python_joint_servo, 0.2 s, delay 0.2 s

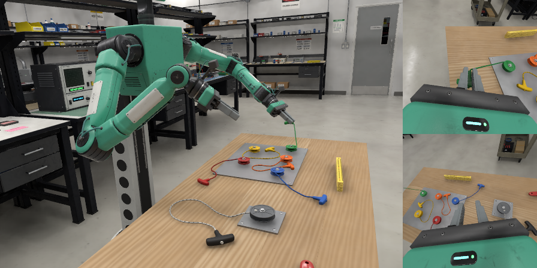R joints 13 40 3 122 -129 75 -1, 595 -340 269, 73 32 -61, 40 -92 0, 27. L joints 54 60 -83 105 15 -31 -116, 659 294 101, 77 -25 -58, -31 -95 -1, 10. Torso joints 757. Camera 917 -1211 477, -43 86 -28, 90 44 -5
right.servo_j([0.221, 0.690, 0.057, 2.125, -2.245, 1.314, -0.020])
right.gripper.move(0.027)
left.servo_j([0.940, 1.051, -1.450, 1.824, 0.253, -0.541, -2.020])
left.gripper.move(0.010)
torso.move(0.757)

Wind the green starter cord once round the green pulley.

right.servo_j([0.222, 0.689, 0.055, 2.124, -2.247, 1.314, -0.020])
left.servo_j([0.734, 1.063, -1.395, 1.924, -0.003, -0.642, -1.837])
left.gripper.move(0.000)
